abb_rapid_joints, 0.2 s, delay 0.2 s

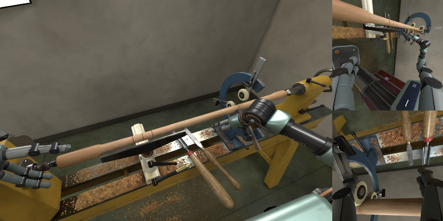R joints -13 65 119 -136 70 126, 471 -440 1091, 45 -11 -89, 12 99 -6, 126, tips 0 -75 145, 12 74 147, -12 74 147. L joints 11 67 129 -62 79 -46, 363 189 1299, -3 -77 -63, 1 -63 77, 126, tips 0 75 145, 12 -74 147, -12 -74 147. Torso joints 897. Base. Head -17 46. Camera 127 -25 1660, 67 -20 -72, -29 -96 0
T_ROB_R: MoveAbsJ [-12.5,65.5,119.3,-136.1,69.8,125.9], vmax, fine, tool0;
T_ROB_R: g_MoveTo 126.1;
T_ROB_R: Set_thumb [0.0,-75.3,145.3];
T_ROB_R: Set_index [11.5,73.7,146.7];
T_ROB_R: Set_middle [-11.5,73.7,146.7];
T_ROB_L: MoveAbsJ [11.1,66.9,129.0,-62.1,79.5,-46.4], vmax, fine, tool0;
T_ROB_L: g_MoveTo 126.1;
T_ROB_L: Set_thumb [0.0,75.1,145.5];
T_ROB_L: Set_index [11.5,-74.1,146.5];
T_ROB_L: Set_middle [-11.5,-74.1,146.5];
Set_torso [896.6];
Set_base [0.0,0.0,0.0];
Set_head [-17.1,45.9];

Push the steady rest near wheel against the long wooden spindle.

T_ROB_R: MoveAbsJ [-17.8,67.4,125.1,-142.5,73.8,136.7], vmax, fine, tool0;
T_ROB_R: Set_thumb [0.0,-75.0,145.3];
T_ROB_R: Set_index [11.5,73.6,146.8];
T_ROB_R: Set_middle [-11.5,73.6,146.8];
T_ROB_L: MoveAbsJ [10.8,67.6,129.3,-61.8,78.8,-46.7], vmax, fine, tool0;
Set_base [0.1,0.0,0.0];
